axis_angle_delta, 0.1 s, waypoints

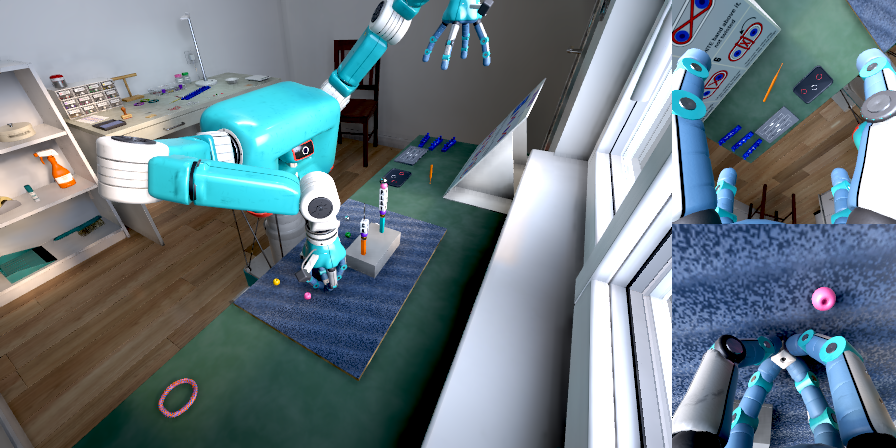R 476 -343 21, 0 1 -100, -85 53 0, 9, tips 0 -12 123, 12 0 123, 0 11 123, -11 0 123. L 521 163 368, 0 0 -100, 0 -100 0, 126, tips 0 73 123, 73 0 123, 0 -73 123, -73 0 123. Base. Camera 767 -691 514, -48 64 -60, 82 57 -5

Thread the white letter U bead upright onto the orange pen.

right position: 0.0 0.0 2.0; rotation: -0.52 0.84 -0.16 0.2; gripper: 0.0; thumb: 0.0 0.7 -0.4; index: -1.1 0.0 -0.6; middle: 0.0 -1.1 -0.6; ring: 1.1 0.0 -0.6
left position: 0.0 0.1 0.0; rotation: 0.16 -0.98 -0.14 0.1
